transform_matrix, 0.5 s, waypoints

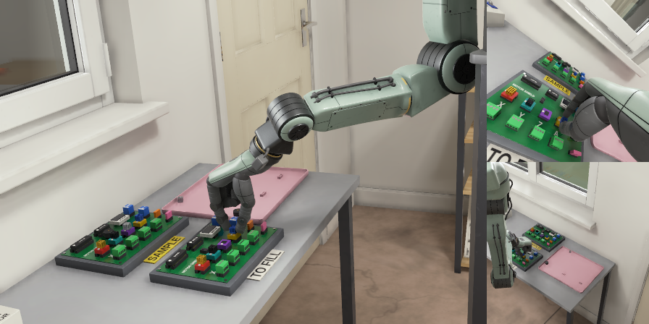R 309 358 58, 5 2 -100, 94 33 5, 3, tips 19 39 149, 22 69 150, 8 54 76, -14 52 67. Camera -623 1045 576, 75 -58 -32, -64 -77 -9
matrix: -0.335 0.941 0.047 0.309 0.942 0.334 0.023 0.358 0.006 0.052 -0.999 0.058; gripper: 0.003; thumb: 0.019 0.039 0.149; index: 0.022 0.069 0.150; middle: 0.008 0.054 0.076; ring: -0.014 0.052 0.067

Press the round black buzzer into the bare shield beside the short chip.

matrix: -0.381 0.923 0.046 0.340 0.925 0.380 0.024 0.329 0.005 0.052 -0.999 0.082; gripper: 0.014; thumb: 0.020 0.031 0.149; index: 0.021 0.079 0.150; middle: 0.008 0.053 0.082; ring: -0.014 0.051 0.073
